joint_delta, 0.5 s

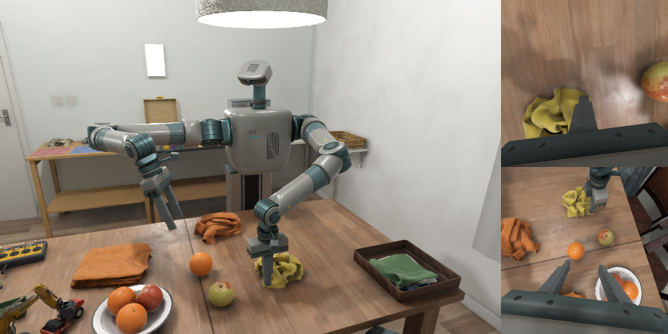R joints 118 82 -112 114 108 -78 -40, 493 -434 234, 12 32 -94, 94 -34 0, 69. L joints 88 -9 -113 67 97 -69 78, 603 -153 16, 0 1 -100, 4 -100 -1, 0. Torso joints 658. Base. Camera 1414 -464 712, -91 28 -32, 29 96 0

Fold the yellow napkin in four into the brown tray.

L511500509505505487503539 B500500500
